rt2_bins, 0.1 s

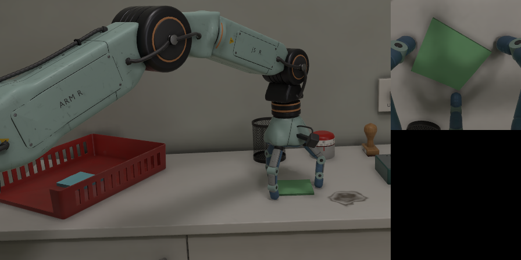R 648 17 14, 0 0 -100, -69 72 -1, 109, tips 0 -62 147, 54 31 146, -54 32 147. Camera -207 -698 440, 62 74 -26, 75 -66 -7

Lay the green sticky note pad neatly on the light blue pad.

0 128 128 128 129 128 127 60 128 128 128 128 128 128 128 128 128
